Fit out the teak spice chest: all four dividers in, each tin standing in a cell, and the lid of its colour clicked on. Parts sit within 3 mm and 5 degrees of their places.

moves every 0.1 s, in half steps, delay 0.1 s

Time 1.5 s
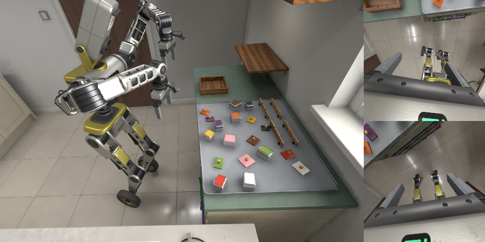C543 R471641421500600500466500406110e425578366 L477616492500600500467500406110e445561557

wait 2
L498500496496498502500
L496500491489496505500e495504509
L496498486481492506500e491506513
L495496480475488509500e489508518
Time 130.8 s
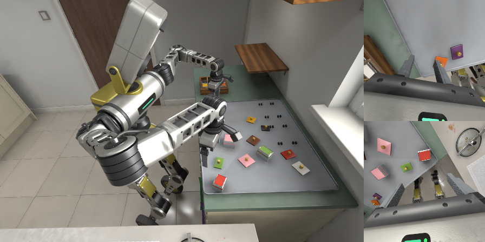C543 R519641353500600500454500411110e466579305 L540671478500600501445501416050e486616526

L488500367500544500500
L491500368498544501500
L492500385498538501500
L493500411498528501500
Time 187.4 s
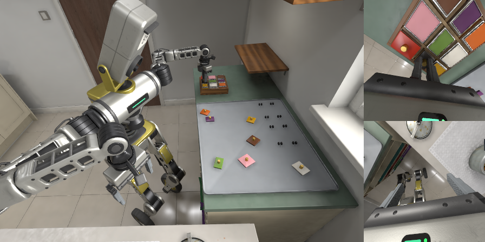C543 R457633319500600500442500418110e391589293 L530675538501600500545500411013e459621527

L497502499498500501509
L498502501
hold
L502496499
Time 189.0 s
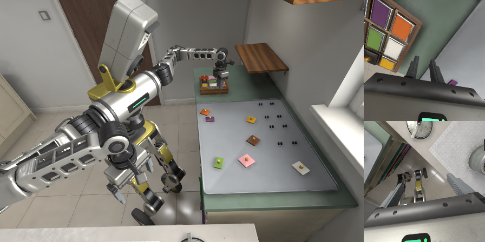C543 R457632320500600500442500418110e391589293 L553668501500600500528500404028e485617526

L570508383500516500500
L572508382500516500503
L573506384499518498500
L567506386497518499500
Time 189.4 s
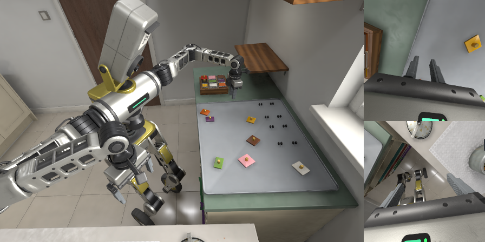C543 R457632320500600500442500418110e391589293 L568670476500600501516501401031e509613517

L559506403497514499500
L550506421499510498500e560488433
L541508435499510498500e546486442
L534512445499508498500
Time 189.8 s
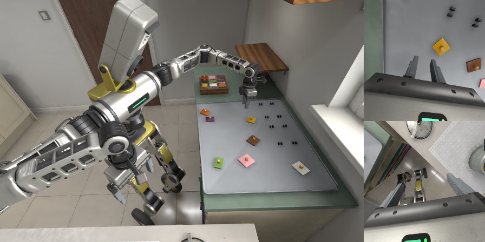C543 R457632320500600500442500418110e391589293 L581671455500600500505500400031e527610502

L527526457500506500500
L521538469500506500500
L510528484
L502510495
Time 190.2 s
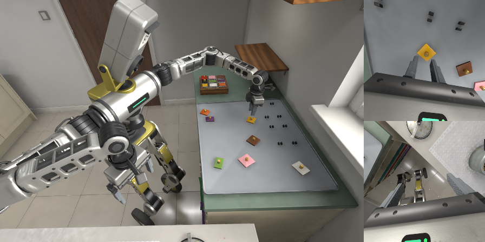C543 R457632320500600500442500418110e391589293 L587677445499600500500500400031e534610492

hold
L500500500
L500504500
L500520500
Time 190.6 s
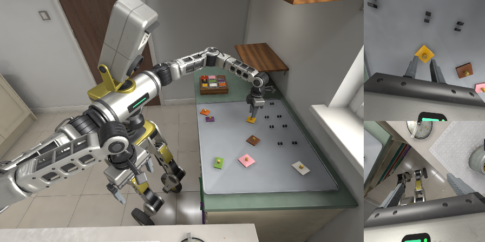C543 R457632320500600500442500418110e391589293 L588678444500600500499500400031e534610491

L498536501500502500500
L499542503
L500534500
L500520500
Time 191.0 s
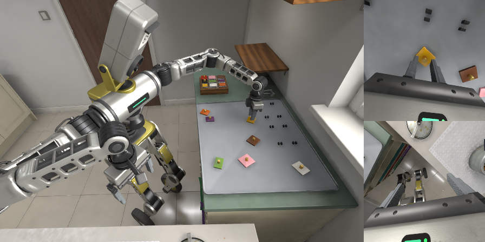C543 R457632320500600500442500418110e391589293 L587684445500600500499500400031e535612491

hold
hold
L500498500499500498469
hold
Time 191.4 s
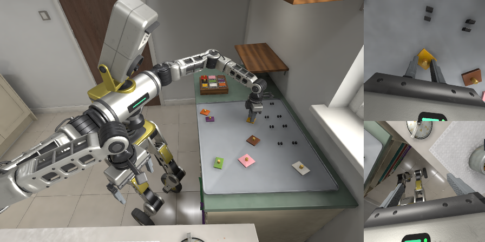C543 R457632320500600500442500418110e391589293 L587687445500600500499500400031e535613490

hold
hold
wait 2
L500470500
L499436503
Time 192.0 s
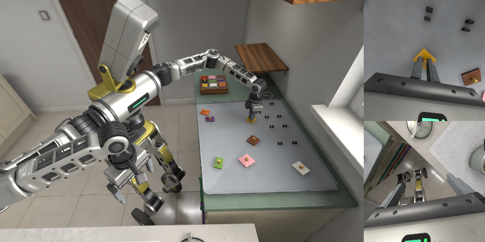C543 R457632320500600500442500418110e391589293 L587687445501600500499500400013e535613491

L491408513500498500500
L481400526501494502500
L473426538501492502500
L467464548501492502500
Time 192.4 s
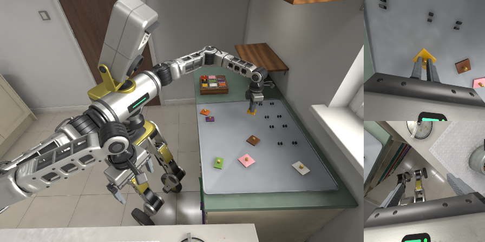C543 R457632320500600500442500418110e391589293 L586669447501600499501499400013e531609496

L458492558501490502500
L450498569500488500500
L437500588500484500500
L426500604500482500500
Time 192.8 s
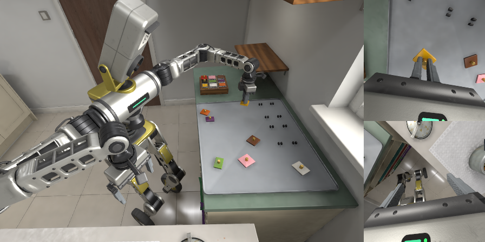C543 R457632320500600500442500418110e391589293 L577665459501600500508500400013e522610507

L421502612500480500500e392530571
L419502613501480502500e387536560
L419502613499480503500e384532548
L419500613501480502500e382528536
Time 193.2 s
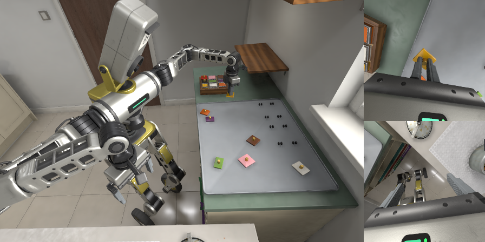C543 R457632320500600500442500418110e391589293 L560665482501600500522499402013e499616522

L419500613501480502500e384526524
L422500610500482500500
L430502597501484502500e405490508
L442500581501486502500e420482503
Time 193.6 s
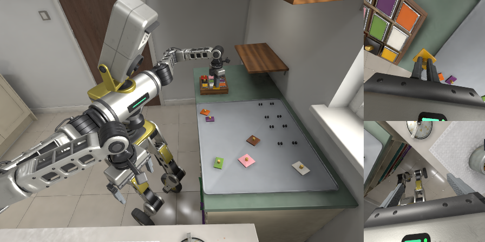C543 R457632320500600500442500418110e391589293 L543665506501600499536499407013e474621528

L455502566500488500500e442494498
L463506554500490500500
L470520544500492500500
L476532535502494499500
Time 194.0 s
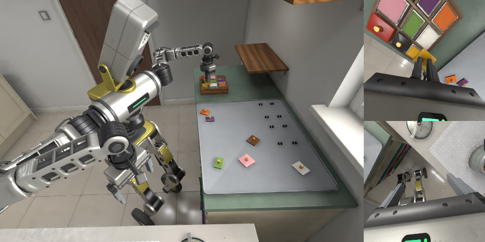C543 R457632320500600500442500419110e391589293 L533665520501600499544499410013e460619527

L487526519
hold
L500500500
hold
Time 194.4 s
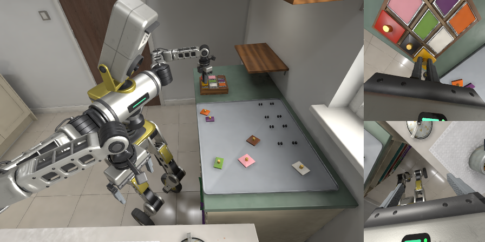C543 R457632320500600500442500418110e391589293 L529670526501600500547499412013e456620527

hold
L500500500
hold
L501500502
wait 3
L499508498499500503500
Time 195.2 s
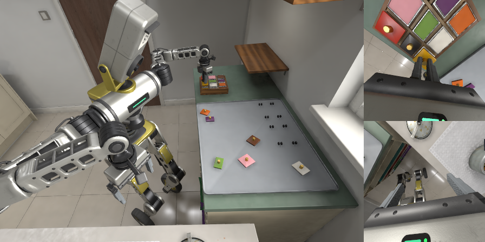C543 R457632320500600500442500418110e391589293 L529670526501600500547499412013e456620527

L499516498
L501516497
L500514500
L500518500
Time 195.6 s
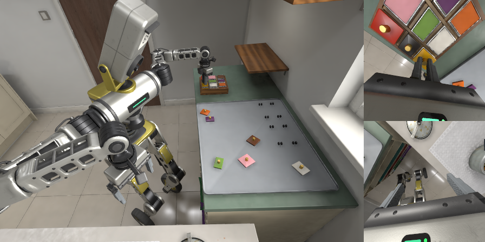C543 R457632320500600500442500418110e391589293 L529673526500600499547499412013e457620527

L500520500
L500522500
L499526498
hold
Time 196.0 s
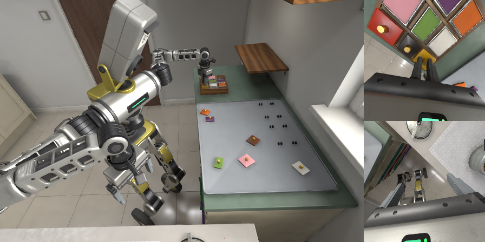C543 R457632319500600500442500418110e391589293 L529674526501600500547500412013e457620527

hold
L499512498e497508499
L499502498499500503515e502508499
L499500498498500501509
L500496500
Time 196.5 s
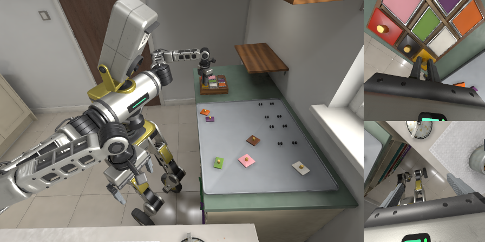C543 R457633320500600500442500419110e391589293 L529675526500600500547500412028e457621527

L499472498
L504448489
L516456453
L528480417501502502503
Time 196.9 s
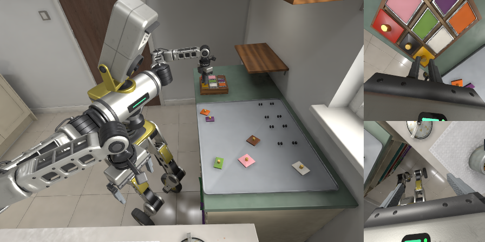C543 R457632320500600500442500418110e391589293 L529671525501600499547499412022e457620527

L539498386501504502500e564502506
L540504370500504500504e574506504
L537504363499504498500e587500498
L532504361498504501500e600488492
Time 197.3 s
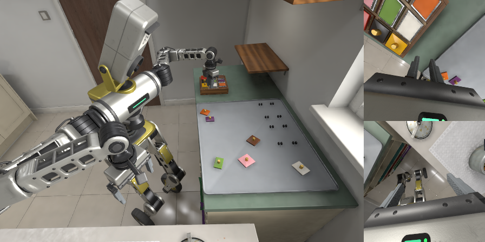C543 R457632320500600500442500418110e391589293 L537667503500600500545500411026e470619528

L526506359498504501500e609486484
L522506359498504501503e617484472
L517506358499504498500
L513506358499506498500
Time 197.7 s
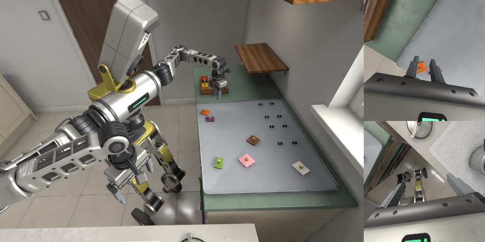C543 R457632320500600500442500418110e391589293 L543668473500600500542500409029e493616525

L506506357
L501506357498504501500
L497506357498504501500
L491506355498504501500e598478388
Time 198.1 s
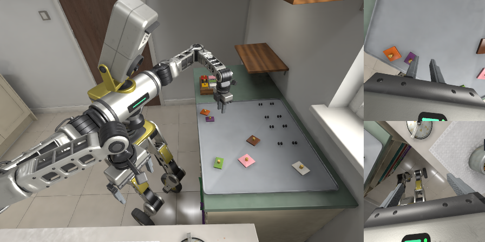C543 R457632320500600500442500418110e391589293 L544669443500600501539501408029e519611510

L483506356498504501500e585480378
L480504358497504499503e570484372
L472506359497504499500e555488363
L468506365500506500500
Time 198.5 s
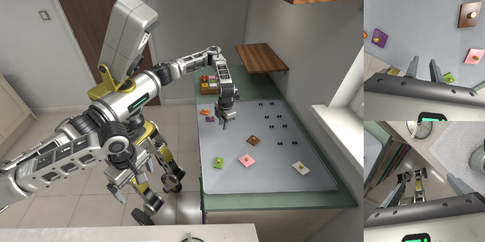C543 R457632320500600500442500418110e391589293 L541670412500600500537500407029e538607484

L469504382
L472504405497502499500
L475506421497502499500
L479512433
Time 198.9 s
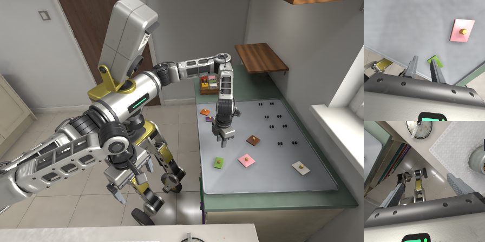C543 R457632319500600500442500418110e391589293 L535671389500600501534501406032e544606458

L482526445498502501500
L486538460
L493528479
L499510492
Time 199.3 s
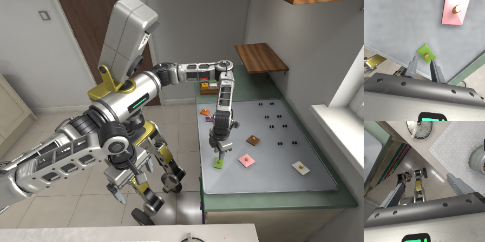C543 R457632320500600500442500418110e391589293 L530677375500600500533500405032e544610445

hold
hold
L503520501e500500500
L504540500500498500500
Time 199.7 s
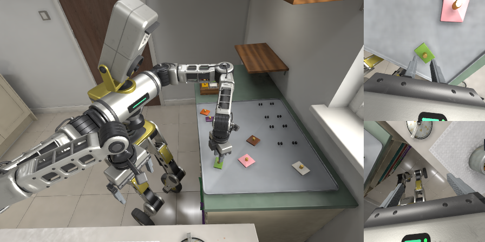C543 R457632320500600500442500418110e391589293 L530678374500600500533500405032e544610444

L504544498
L502536499500498500500
L500520500
hold
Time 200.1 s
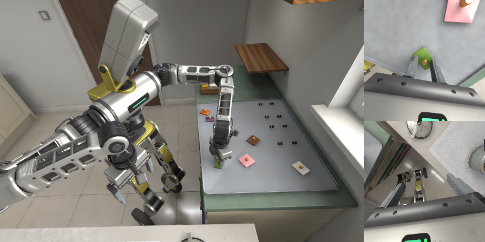C543 R457632320500600500442500418110e391589293 L531687374500600500534500406032e543613443

hold
L500500500500500500468
hold
hold
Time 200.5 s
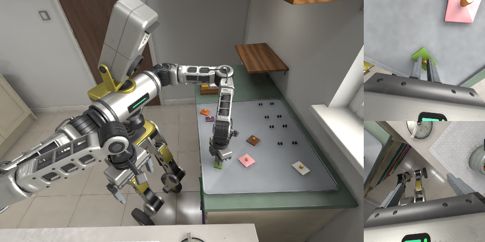C543 R457632320500600500442500418110e391589293 L531687374500600500534500406013e543614443

hold
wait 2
L500468500
L500434504
L503404521500504500500
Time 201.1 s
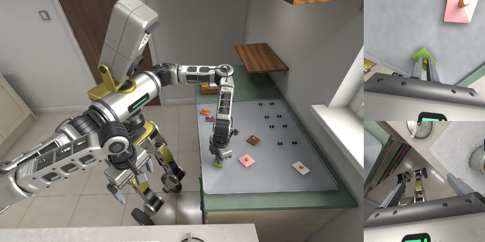C543 R457632320500600500442500418110e391589293 L531685374500600500534500406013e544613443

L503400540500508500500
L505428555500512500500e500460559
L505466564502516499500
L505490574503518501500
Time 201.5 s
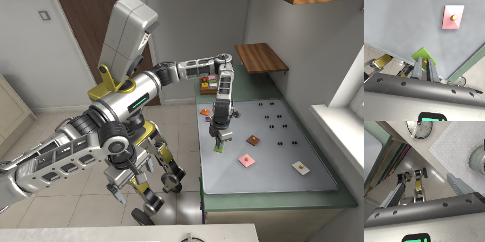C543 R457632320500600500442500418110e391589293 L532665383500600499527499404013e544604453

L508498586501518502500
L512500609500522500500
L513502630500528500500
L511502640502532499500
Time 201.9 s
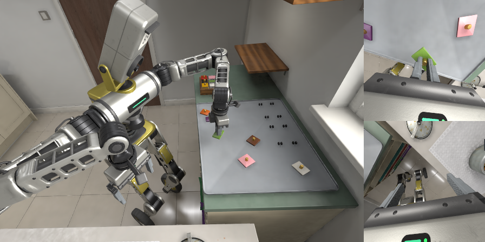C543 R457632320500600500442500418110e391589293 L533665404500600499512499401013e542604472

L511500642502532499500
L513500641503530501500
L513500641503530501500
L513502641503532501500
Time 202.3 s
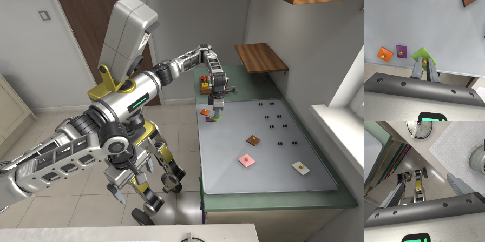C543 R457632320500600500442500418110e391589293 L535665430500600499492499400013e526609502

L511502642502532499500
L512500644502532499500e375532568
L514500643502532499500e382534549
L514500643501530502500e394528532
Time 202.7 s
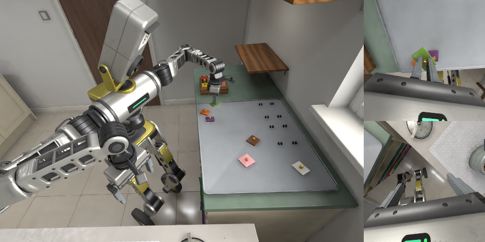C543 R457632320500600500442500419110e391589293 L538665464500600499466499406013e500615522

L514500643503530501500e405516523
L514500643502532499500e421508514
L514500643502532499500e440504507
L515500645502530499500e451502504
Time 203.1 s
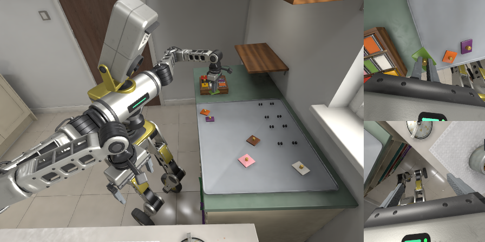C543 R457632320500600500442500419110e391589293 L540665494500600499445499416013e479619527

L513500641502530499500e468500501
L511500622502526499500e483494501
L510500601503522501500e498496501
L511502583503518501500
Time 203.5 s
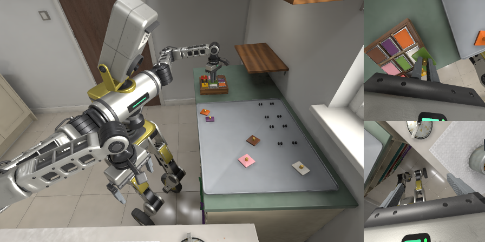C543 R457632320500600500442500418110e391589293 L542665519500600499431499428013e471619528

L511508572502516499500
L507522560502514499500
L506532548502510499500
L503522527
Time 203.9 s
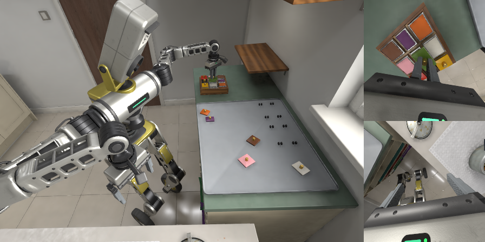C543 R457632320500600500442500418110e391589293 L544668536499600500422499438013e472619528

hold
L501500502
L500500500500500500500
L500502500
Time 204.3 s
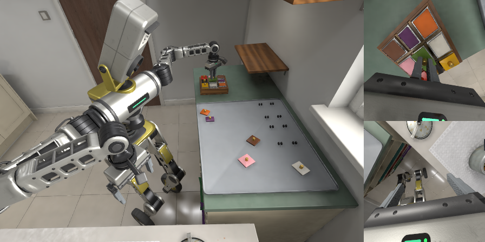C543 R457632320500600500442500419110e391589293 L544670538500600500421500438013e473619528

L500508500500502500500
L499514503
L499516503
L501516502
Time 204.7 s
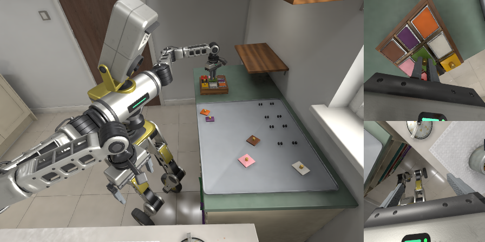C543 R457632320500600500442500418110e391589293 L544672538500600500421500439013e473619528

L500516500
L500518500
L500520500
L500524500
